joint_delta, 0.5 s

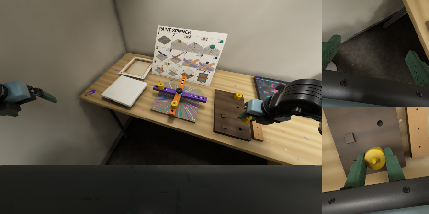R joints 98 80 -83 132 -113 81 73, 409 -372 104, 31 -10 -95, -33 -94 -1, 30. L joints 85 92 -55 130 72 -87 -111, 404 461 192, 38 22 -90, 51 -86 0, 110. Torso joints 449. Base. Head 0 53. Camera 162 0 505, 60 0 -80, 0 -100 0

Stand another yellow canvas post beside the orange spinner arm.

R556252507306533541412470 L500500500500500500500500 B500500500
